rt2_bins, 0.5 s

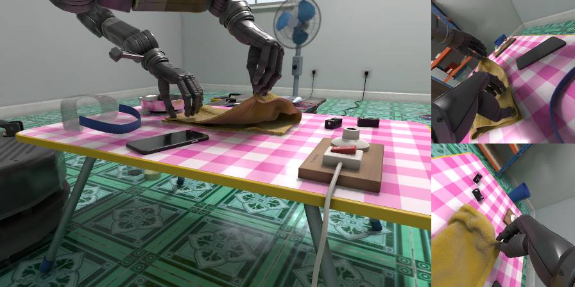R 741 -322 425, -17 -16 -97, 72 -70 -1, 0, tips 16 37 125, 23 52 126, 4 51 125, -13 47 122, -27 49 109. L 590 -178 356, 15 -20 -97, -58 77 -25, 40, tips 15 -20 125, 21 -74 125, 4 -74 125, -13 -75 122, -27 -77 109. Camera 479 -911 492, 25 92 -28, 96 -27 -1

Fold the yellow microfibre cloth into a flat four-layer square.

0 130 131 131 125 130 129 255 128 128 128 128 128 128 128 128 128 128 128 128 128 128 128 128 128 128 128 128 128 143 127 128 127 128 128 128 128 128 128 128 128 128 128 128 128
